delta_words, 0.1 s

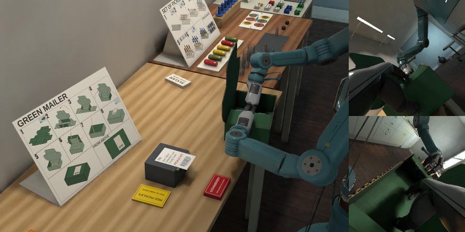R 289 1045 1561, -14 99 3, -30 -1 -95, 65, tips 15 9 124, 22 91 125, 4 85 125. L 261 993 1417, 18 74 65, -20 67 -71, 67, tips 15 -6 125, 21 -88 125, 4 -88 126. Base. Camera 1912, 0 55 83, 100 0 0

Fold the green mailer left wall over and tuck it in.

R right 1 down 7 away 3 tipaway 1 close 2t501499501i500492501m500500500 L down 4 away 6 tipnear 4 tipleft 2 close 7t500492500i500501500m500500499 B500500500
